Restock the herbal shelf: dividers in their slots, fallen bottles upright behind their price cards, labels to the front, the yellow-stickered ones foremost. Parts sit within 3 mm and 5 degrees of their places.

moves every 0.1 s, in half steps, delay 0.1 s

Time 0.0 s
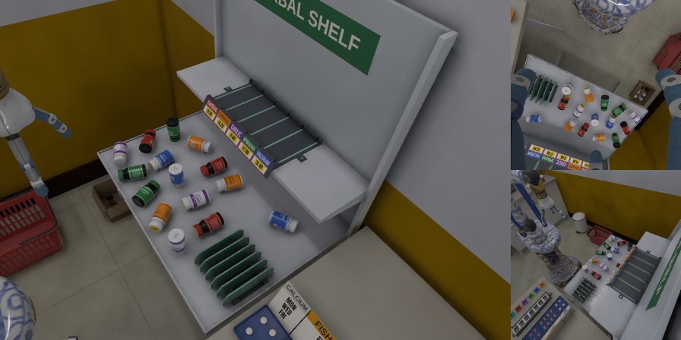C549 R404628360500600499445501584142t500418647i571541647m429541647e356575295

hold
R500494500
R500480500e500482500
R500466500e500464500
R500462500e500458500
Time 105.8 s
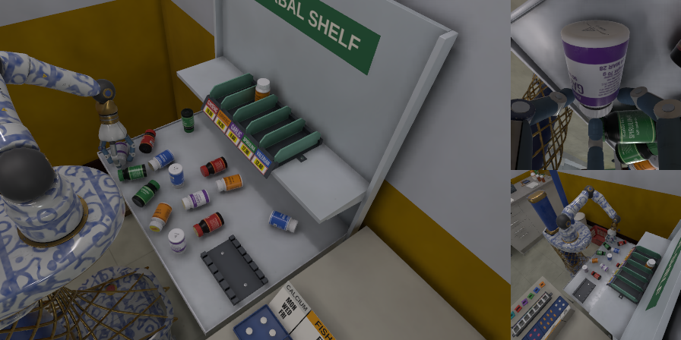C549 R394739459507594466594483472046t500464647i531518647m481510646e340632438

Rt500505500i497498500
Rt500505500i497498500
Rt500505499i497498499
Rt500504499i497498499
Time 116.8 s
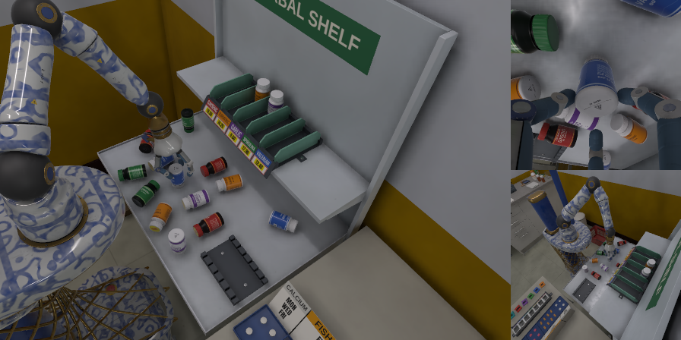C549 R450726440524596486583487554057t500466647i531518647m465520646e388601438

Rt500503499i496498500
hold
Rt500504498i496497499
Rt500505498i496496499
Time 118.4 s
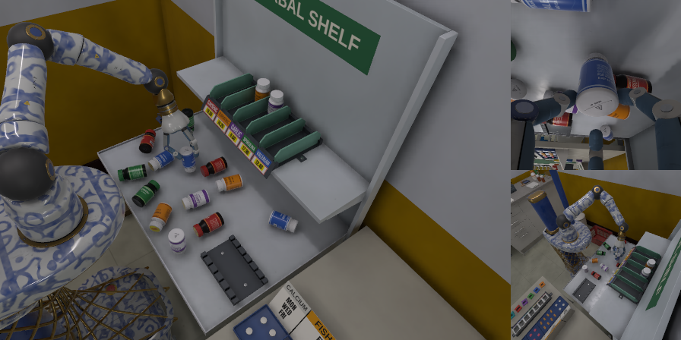C549 R457721458536587466590476535055t500468647i530517647m465520646e372622448

R508510553489516486500
R494514542490508490500e501564511
R482516532490502490500e491552505
R476514527487500487500e487550503
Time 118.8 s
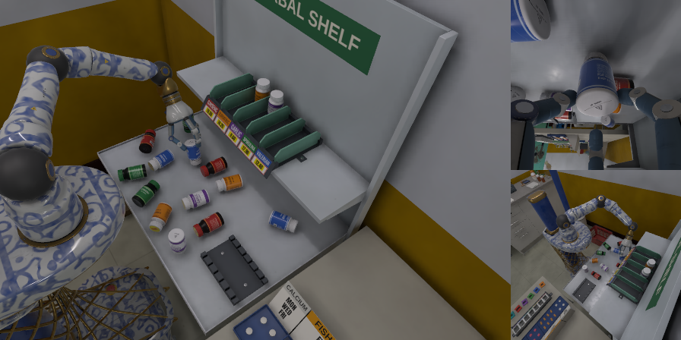C549 R457723469541579454591470528055t500468647i530517647m465520646e373640452

R473514527487500487500
R465526536492498491500
R460540542
R467550537
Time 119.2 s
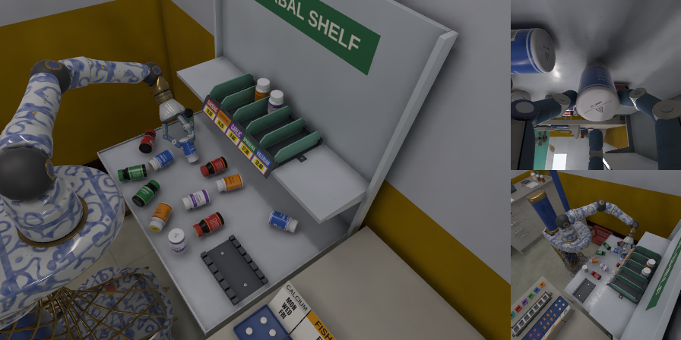C549 R451727476547571448588464532055t500469647i530518647m465520646e371650453

R476548527
R485536516
R492524509
R496512505
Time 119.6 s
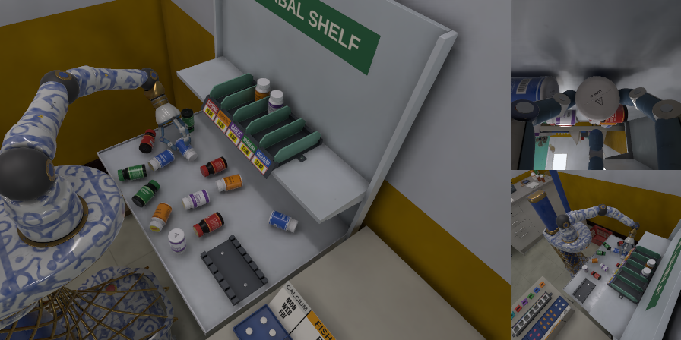C549 R446736482547571448588464532055t500469647i530518647m465520646e374658453

hold
hold
hold
Rt500499500i499499500
Rt500501500i499500500
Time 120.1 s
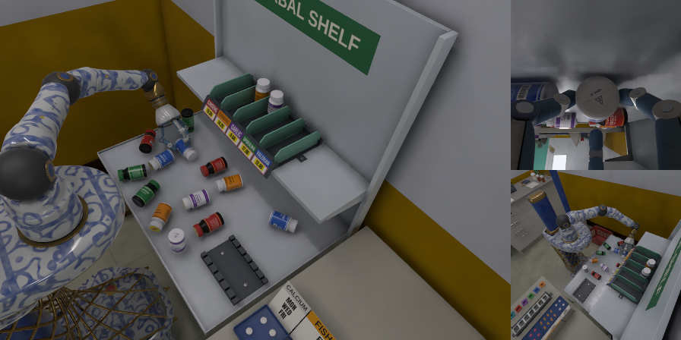C549 R446738482547572449588465532055t500469647i530518647m465520646e375659453

Rt500499500i501500500m499501500
Rt500499500i502501500m498501500
Rt500498500i502501500m497502500
Rt500497500i503501500m497502500
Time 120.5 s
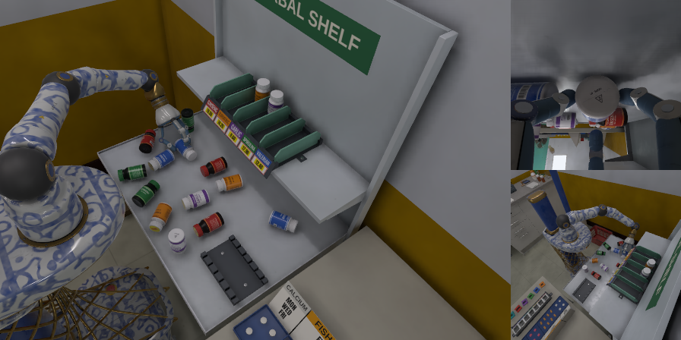C549 R446738482547572449588465532058t500467647i531519648m465521646e375659453

Rt500493499i504502499m496502500
Rm498501500
Ri501501499m500499500
R500496500t500503500i497498500m502498500
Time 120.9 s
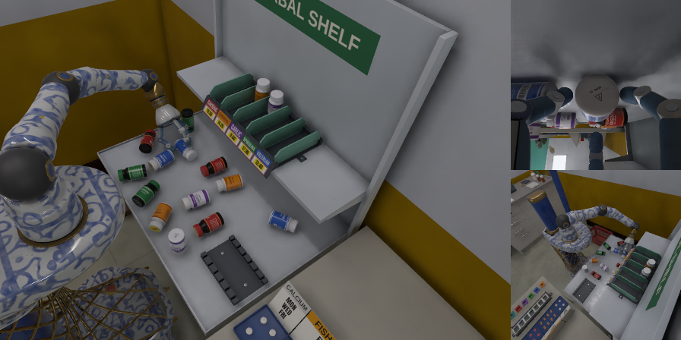C549 R446737482547572449588465532068t500460647i535520647m461523646e375659453

R499486502m504497500
R496474502502504501500m504498500
R500466490507514504500m504498500
R504464473513524506500t500501500i498499499m502499500
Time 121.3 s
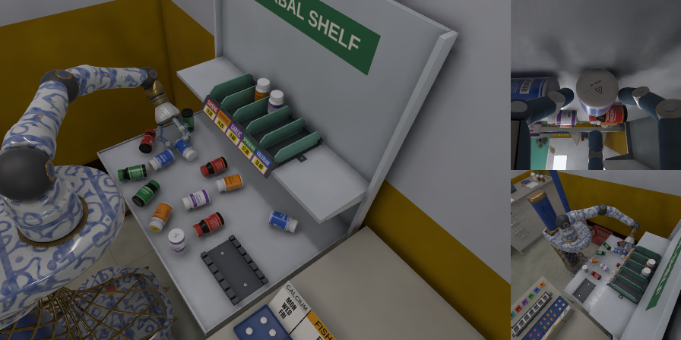C549 R445735482546572449589465530061t500463646i532519647m464520646e374657453

R510468454525540507500t500499500i500500499m503499500e497440500
R513474440533554507500t500499500i501500500m502499500e498432496
R515482440539562503500i501500500e507432495
R516488446541566500500e511436493
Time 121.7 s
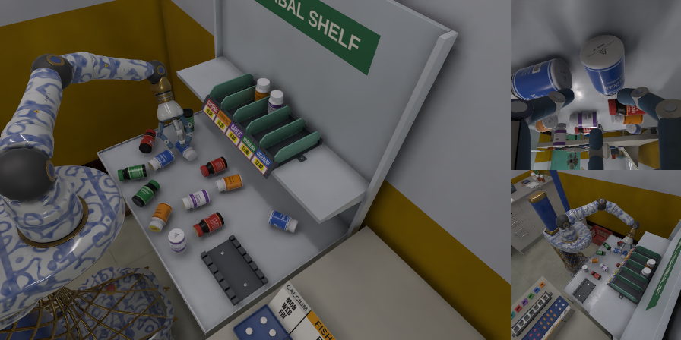C549 R446728473528583452594466497059t500463646i532518646m467519646e373644453

R515496450541566495500e506448492
R512500453539564488500e495458491
R511500455535562482500e485468490
R511502455533562478500
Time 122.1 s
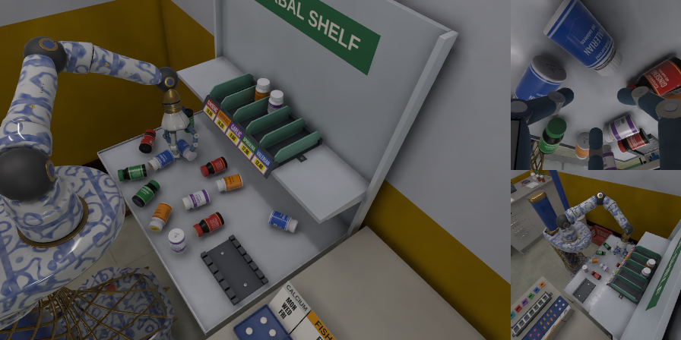C549 R449728462513595471577472443059t500463646i532518646m468519646e374632451

R513502456530562473500
R512502460524560471500
R511502468518554471500e457516493
R512500473513546475500e457528496
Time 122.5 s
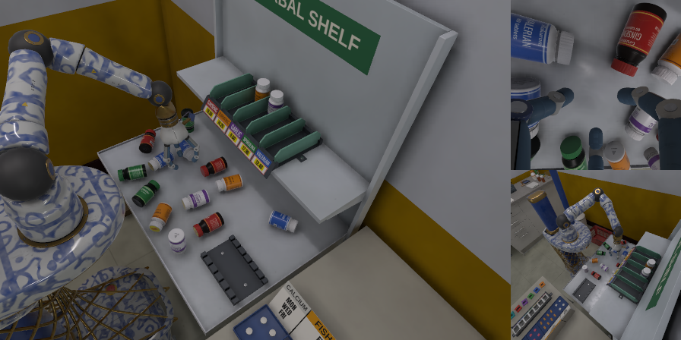C549 R452728453522596486535479409059t500463646i532518646m468519646e368627449

R508500484508532481500e467524496
R505500491503518487500
R504500495501508493500
hold
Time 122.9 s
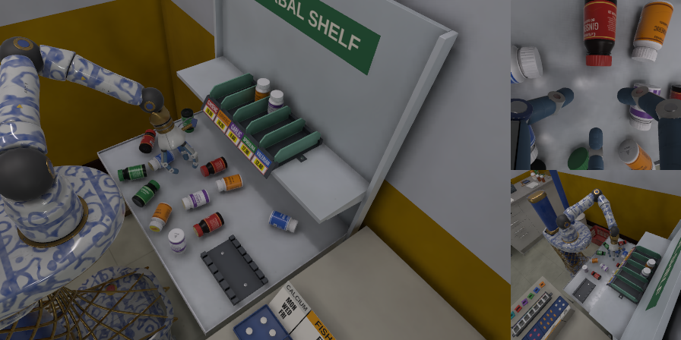C549 R454728449533593486508482402059t500463646i532518646m468519646e361632448

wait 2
Ri500501500m502499501
hold
Rm502499501
Rm502499501
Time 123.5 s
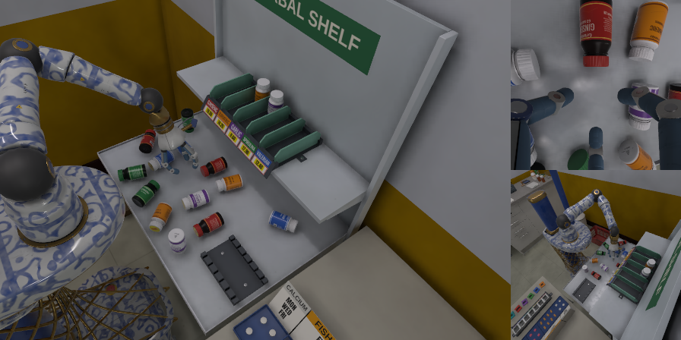C549 R454728449534593485507482402058t500463646i532519646m469518647e361633448

Rm502499500
Rm503498500
Rm503498500
Rm503498500
Rm503498500
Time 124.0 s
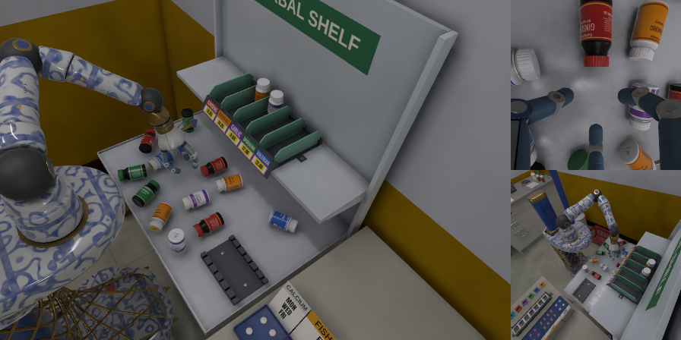C549 R454728449534593485507482402055t500463646i532519646m472516648e361633448

Rm503498500
Rm503498499
Rm504498499
R500500500500502500500
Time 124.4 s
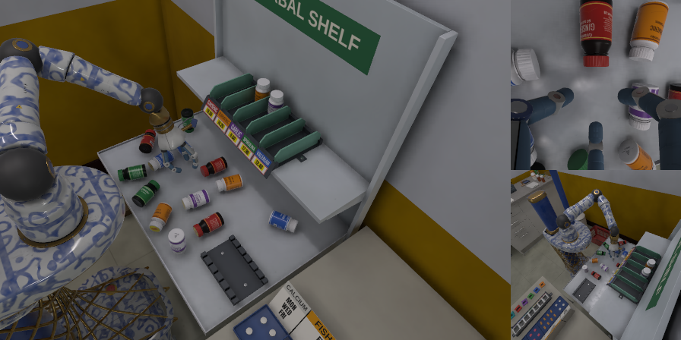C549 R454728449534593485507482402052t500463646i532519646m476514647e361633448

R509504505497502503500m503498500
R520508511495504509500m503498500
R534518518490506515500m503498500
R546526520486508520500
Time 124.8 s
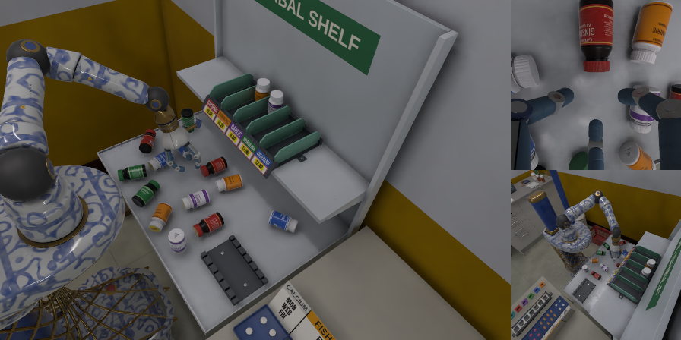C549 R457730450529594482505480402049t500463646i532519646m480512647e365634450

R544534513489508517500
R533538504493504512500
R518534497498502506500m501500500
R508528496
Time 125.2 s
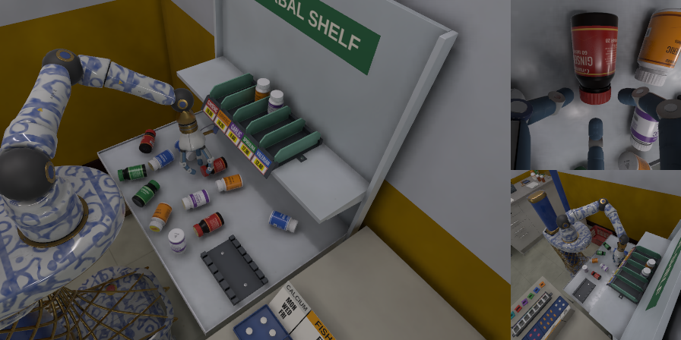C549 R465737452517595473503472404048t500463646i532519646m481511647e381642454

R503514497
hold
hold
hold
Rt500504501i498498501
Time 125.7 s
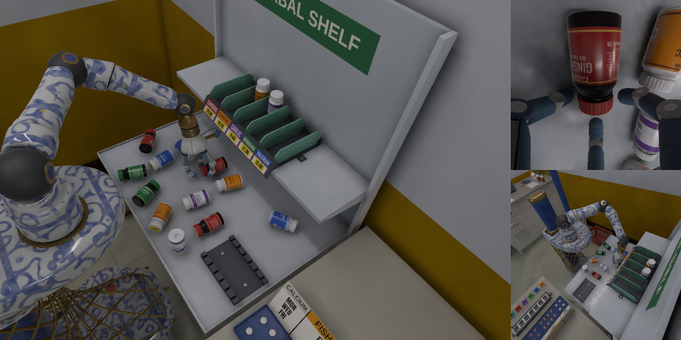C549 R465740451517595473503472404048t500463646i532519646m482511647e383644454

hold
Rt500504501
Rt500505500i497498500
Rt500506499i497498500
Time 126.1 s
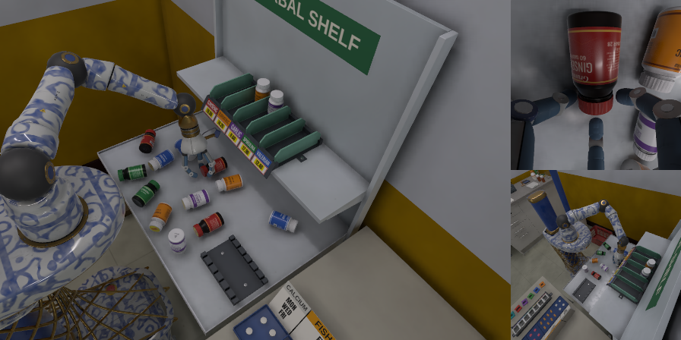C549 R465740451517595473503473404043t500467648i530517647m482511647e383644454

Rt500506499i497498500
Ri497498500
Rt500504500i496498500
Rt500505499
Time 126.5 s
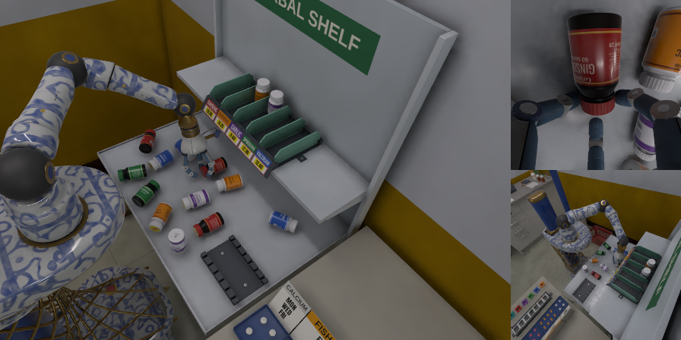C549 R465740451517595473503473404038t500472647i528516647m482511647e383644454

Rt500506499i495497499
Rt500505498i496496499
Ri497494499
R498498499t500502498
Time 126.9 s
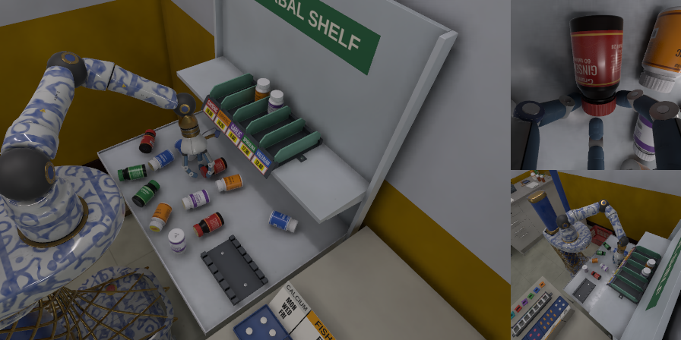C549 R465740451517595473503473404037t500474647i527517648m482511647e383644454

R492490494e486496499
R485482490499498502500e481490498
R480476486495490506500e487480497
R477472484490478512500e493474496
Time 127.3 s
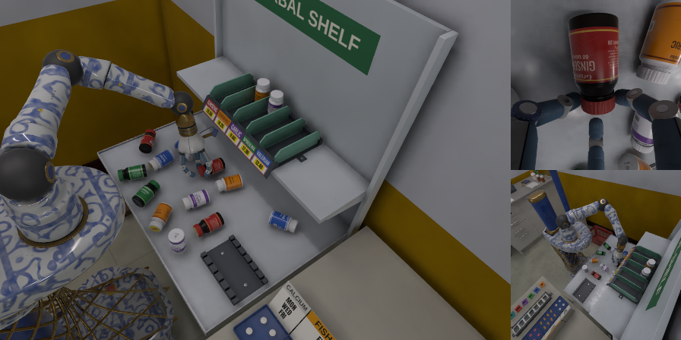C549 R463737450517595473505472404037t500473646i528516648m482511647e381643454

R476466483484464520500e495474496
R474460484477452525500e495478496
R479454488471446523500
R484446495469442519500
